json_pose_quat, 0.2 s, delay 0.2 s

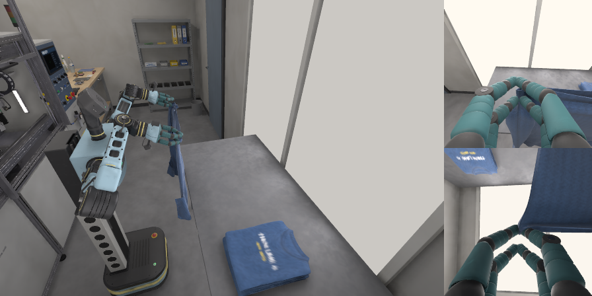R 427 -224 1356, 92 -5 -39, 5 100 0, 0, tips 19 -3 131, 19 7 133, -19 3 132, -19 -6 132. L 427 218 1356, 92 4 -39, 5 -100 1, 0, tips 18 2 131, 19 -7 133, -19 -5 133, -19 10 132. Base. Camera 399 -998 1810, 23 80 -56, 96 -27 1
{"right": {"position": [0.427, -0.224, 1.356], "rotation": [0.551, 0.024, 0.834, -0.014], "gripper": 0.000, "thumb": [0.019, -0.003, 0.131], "index": [0.019, 0.007, 0.133], "middle": [-0.019, 0.003, 0.132], "ring": [-0.019, -0.006, 0.132]}, "left": {"position": [0.427, 0.218, 1.356], "rotation": [0.011, -0.834, -0.021, -0.551], "gripper": 0.000, "thumb": [0.018, 0.002, 0.131], "index": [0.019, -0.007, 0.133], "middle": [-0.019, -0.005, 0.133], "ring": [-0.019, 0.010, 0.132]}, "base": [0.000, 0.000, 0.000]}

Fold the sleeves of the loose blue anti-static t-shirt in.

{"right": {"position": [0.449, -0.224, 1.269], "rotation": [0.502, 0.023, 0.864, -0.015], "thumb": [0.019, 0.025, 0.111], "index": [0.019, -0.036, 0.096], "middle": [-0.019, -0.038, 0.096], "ring": [-0.019, 0.034, 0.098]}, "left": {"position": [0.449, 0.220, 1.269], "rotation": [0.014, -0.864, -0.022, -0.503], "thumb": [0.018, -0.027, 0.110], "index": [0.019, 0.035, 0.098], "middle": [-0.019, 0.037, 0.097], "ring": [-0.019, -0.032, 0.099]}}
